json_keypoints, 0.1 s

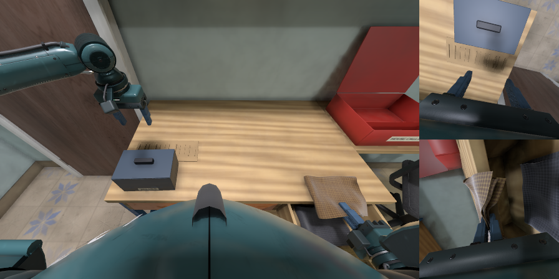R 257 -435 786, 95 1 -31, -31 1 -95, 6. L 471 239 975, 10 0 -99, 0 100 0, 73. Base. Head 0 49. Camera 107 0 1297, 66 0 -75, 0 -100 0
{"right": {"points": [143.3, -435.9, 823.7, 261.4, -435.4, 798.6, 253.2, -435.0, 773.7]}, "left": {"points": [458.2, 238.4, 1093.9, 470.6, 285.2, 974.7, 470.7, 192.1, 974.5]}, "base": [0.0, 0.0, 0.000], "head": [-0.001, 0.851]}

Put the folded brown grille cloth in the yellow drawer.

{"right": {"points": [140.1, -435.9, 822.8, 257.9, -435.4, 796.8, 249.8, -435.0, 772.7]}, "left": {"points": [458.2, 238.3, 1094.0, 470.6, 285.1, 974.7, 470.8, 192.0, 974.5]}}
